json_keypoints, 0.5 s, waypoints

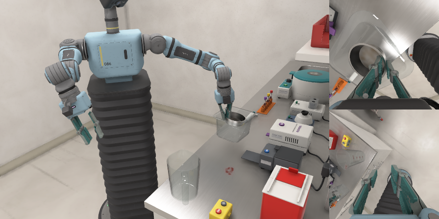R 586 -94 262, 10 32 -94, -14 -93 -33, 36. L 281 500 110, -11 14 -98, -10 -99 -13, 9. Camera 1411 38 708, -90 13 -42, 16 99 -5
{"right": {"points": [574.8, -132.1, 375.3, 590.1, -67.5, 271.5, 582.3, -119.5, 252.9]}, "left": {"points": [293.9, 483.6, 228.2, 279.4, 486.1, 108.2, 282.3, 514.9, 112.0]}}

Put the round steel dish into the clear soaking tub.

{"right": {"points": [574.6, -132.3, 375.3, 589.9, -67.8, 271.5, 582.0, -119.8, 252.9]}, "left": {"points": [294.0, 488.9, 179.7, 280.2, 490.1, 60.1, 282.2, 509.9, 61.7]}}
